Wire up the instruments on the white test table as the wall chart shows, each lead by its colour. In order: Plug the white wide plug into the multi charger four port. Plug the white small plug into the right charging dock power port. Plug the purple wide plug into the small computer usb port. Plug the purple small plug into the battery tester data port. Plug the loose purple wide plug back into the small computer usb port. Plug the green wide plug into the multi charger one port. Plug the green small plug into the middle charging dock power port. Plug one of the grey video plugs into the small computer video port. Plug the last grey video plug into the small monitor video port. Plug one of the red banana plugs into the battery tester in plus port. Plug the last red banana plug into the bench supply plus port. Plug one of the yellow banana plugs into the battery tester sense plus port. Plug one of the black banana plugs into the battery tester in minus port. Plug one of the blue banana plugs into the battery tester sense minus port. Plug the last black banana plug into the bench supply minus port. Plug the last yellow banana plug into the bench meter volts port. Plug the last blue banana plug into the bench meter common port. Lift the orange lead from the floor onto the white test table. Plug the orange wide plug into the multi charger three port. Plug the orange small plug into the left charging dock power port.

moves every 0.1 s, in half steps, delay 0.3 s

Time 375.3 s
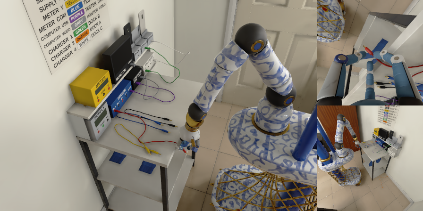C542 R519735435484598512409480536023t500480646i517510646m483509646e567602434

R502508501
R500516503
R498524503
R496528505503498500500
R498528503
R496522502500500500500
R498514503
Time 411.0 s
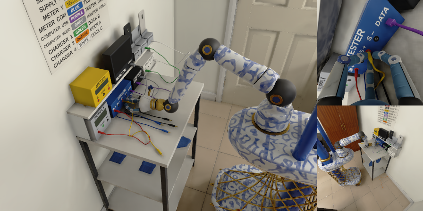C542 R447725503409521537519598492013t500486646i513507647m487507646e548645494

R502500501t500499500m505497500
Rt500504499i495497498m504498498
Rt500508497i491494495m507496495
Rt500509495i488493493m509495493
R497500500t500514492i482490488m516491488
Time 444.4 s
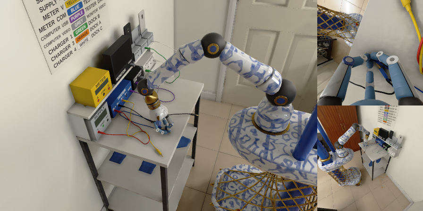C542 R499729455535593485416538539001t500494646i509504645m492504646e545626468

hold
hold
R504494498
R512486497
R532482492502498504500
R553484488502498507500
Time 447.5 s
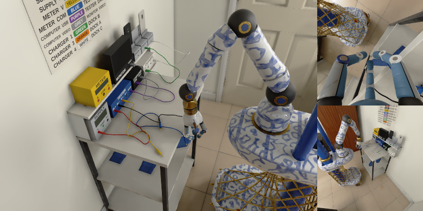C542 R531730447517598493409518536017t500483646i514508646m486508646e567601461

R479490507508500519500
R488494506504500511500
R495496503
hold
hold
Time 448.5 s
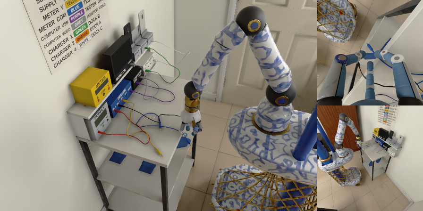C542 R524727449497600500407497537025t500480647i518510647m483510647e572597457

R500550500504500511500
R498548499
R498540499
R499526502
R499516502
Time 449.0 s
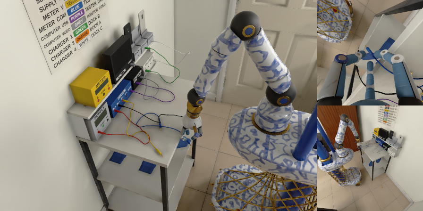C542 R524734449492600503408491538025t500480647i518510647m483510647e566601453

hold
R500502500
hold
hold
R499504502502500504500t500505500i495497500m504497500
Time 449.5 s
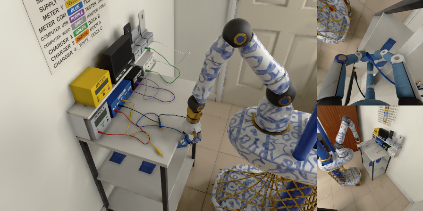C542 R524742449490599503408490538025t500480647i518510647m483510647e561605450

R499506504502500507500
Rt500505500i495497500m504497500
R499500502t500505500i495497500m505497500
Rt500505500i495497500m505498500
Rt500505500i495497500m505497500
Rt500505500i499500500m501500500
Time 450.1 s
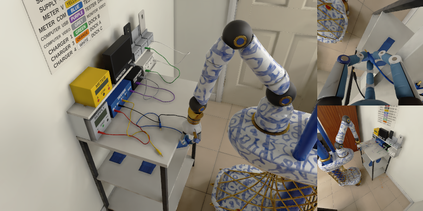C542 R523743450487599504408486538016t500484647i514508647m486508647e560605448

Rt500502499i496498498m503498498
Rt500504497i491496495m508496495
Rt500505496i490495494m510494494
Rt500505497i491496495m509496495
Rm509496496
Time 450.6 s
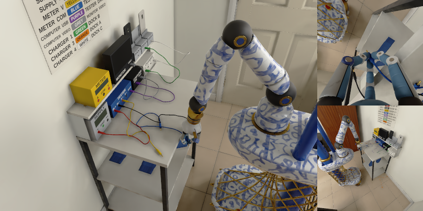C542 R523743450487599504408486538008t500490647i511506648m488507648e560605448

Rm509497496
hold
Rt500504498
R501498498t500506497i490496494m511495494
R507486498501504498500t500511495i483492490m518491490
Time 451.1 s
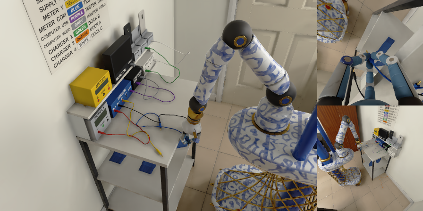C542 R523743450487599504408486537006t500490646i510505647m489506647e560605448

R517470495501512496500t500514492i479490486m522489486
R530440491499526494500t500514492m522489485
R540416491499538492500i479490486
R531396497497552498500
R514390508496564505500i478490486
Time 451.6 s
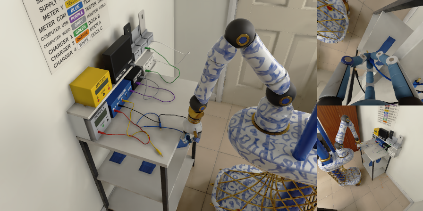C542 R525740449488599505410487541004t500491646i509504646m490505647e563603448

R488404521494570511500
R465424534492570517500
R447444544491570521500
R437460550490568523500
R430476556488568524500
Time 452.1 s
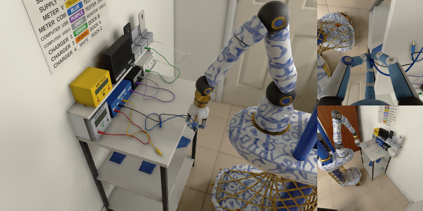C542 R530715450490599507439488578004t500492645i509504646m490505646e587590448

R424486560489566527500
R420496562486564530500
R418502565485564534500i478491486m522490486
R414508570486562537500
R416510566486558540500
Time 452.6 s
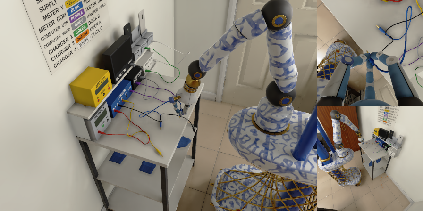C542 R513706463474596508499492600004t500492645i509504646m490505646e588590450

R421510567487558546500
R425510568485556547500
R430512565485554547500e453530537
R437514563483554548500t500512493i477492486
R442518556477552548500
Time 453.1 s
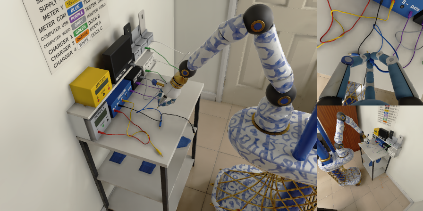C542 R490707480450585515551515585004t500492645i509504646m490505646e575595454

R448522556473550547500
R452530551467546548500
R452534544464540548500
R454538542460536547500m523491485
R453542539455534546500e471576582
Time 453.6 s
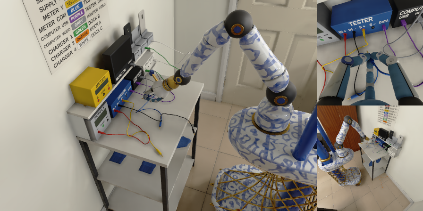C542 R473711497431566530571553546004t500492645i509505646m490505646e564605466

R458538533459528542500
R463532524466520537500
R475520516476512527500
R485512509485506516500e503536538
R493504502494502508500i477493486e504520524
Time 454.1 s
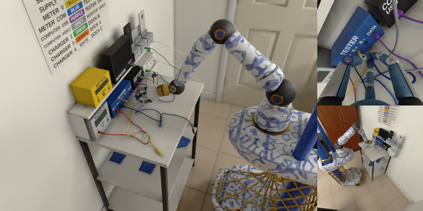C542 R462720508421550535554584502004t500492645i509505646m490506646e556622486

hold
hold
hold
hold
R493500502500500503500
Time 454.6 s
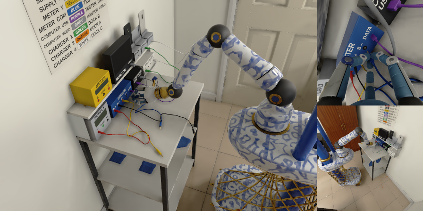C542 R456723511416542535539591484004t500492645i509505646m490506646e555630494

R486502504502502507500e497520513
R483502505502502507500e496526517
R485502506502502507500t500513492i479488486m521488486e498524516
R488500506e498516509
R489500504e498510503
R489500504
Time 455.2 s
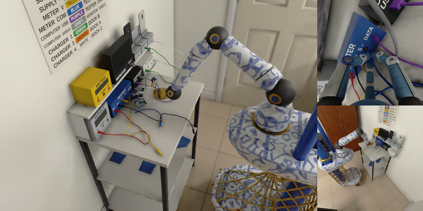C542 R454723512415539536536592485004t500492645i509505646m490506646e555633496

R489500504
R489500504
R489500504
R489500504
hold
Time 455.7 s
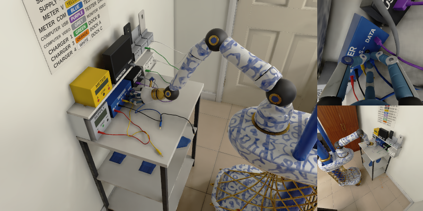C542 R451724513415537536534593485003t500492645i509504646m490505646e554636498

hold
hold
R500500500
hold
hold
hold
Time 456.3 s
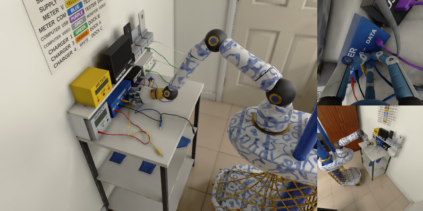C542 R450724513415537536534593485003t500492645i509504646m490505646e554636497

Rm521489486
Rt500510494i483492489m517491489
Rt500502498i493498495m507497495
Rt500494501i502503500m499502500
Rt500493501i504504500m497503500
Rt500494502i504504501m497503501
Rt500497501
R500502500504498508500i501501500
R501504498508498516500m498502500
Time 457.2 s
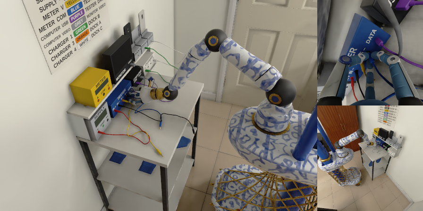C542 R450724513415537536534593485010t500487646i512506646m488506646e554636497

R502506497509498520500t500501500
R505508497509496520500
R504506498508498516500
hold
Rm499501501
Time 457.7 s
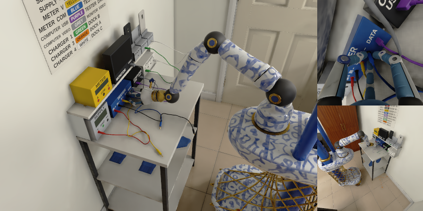C542 R450724513411528537526596489015t500484647i514508646m487508646e553641500

hold
Rt500502500i499499501m500500501
R503502500500498500500t500505500i496498500m504497500
R506502499t500505500m505497500e508504512
R504502498t500506500i495497500m505497500e508504512
Rt500500499i499500500m505497500
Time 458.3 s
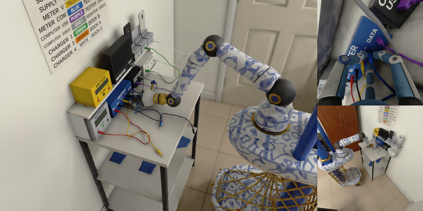C542 R451724513409520537519598493015t500485647i514508647m486508647e553645501

Rt500503498i498499499m502499499
Rt500508496i493496496m507496496
Rt500511496i490494495m509495494
R499500502t500515493i484491490m515492490
R496500502t500521488i476487483m523487483
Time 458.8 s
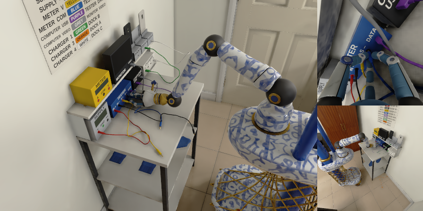C542 R451725513409521536519598493008t500488647i511506647m491505648e554645503

R493502502t500526484i470483476m529484476
R491502505t500527482i468481473m531482473
R488502506
R487502507
R484502508
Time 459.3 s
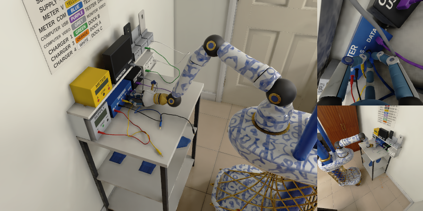C542 R451724513409520536519598493003t500491647i510506647m492504646e554646503

R480502509
hold
hold
hold
R481500508t500526482i467480471m531482472
